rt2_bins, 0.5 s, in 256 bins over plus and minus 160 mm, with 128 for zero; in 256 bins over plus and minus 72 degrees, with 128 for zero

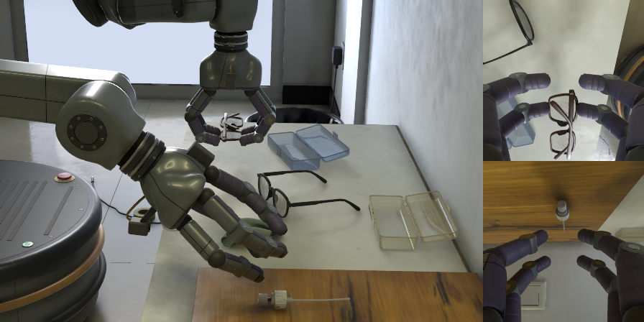R 638 -648 106, 79 -3 -62, 3 100 0, 42, tips 22 -31 176, 22 30 176, -22 30 176, -22 -30 176. L 583 -176 69, 1 -2 -100, -100 0 -1, 34, tips 22 28 155, 22 -26 154, -22 -28 155, -22 28 155. Camera 617 -1554 585, -1 93 -37, 100 2 1

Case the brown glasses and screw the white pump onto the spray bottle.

0 128 128 128 128 128 128 183 128 128 128 128 128 128 128 128 128 128 128 128 180 142 147 109 126 147 198 128 128 128 128 128 128 128 128 128 128 128 128
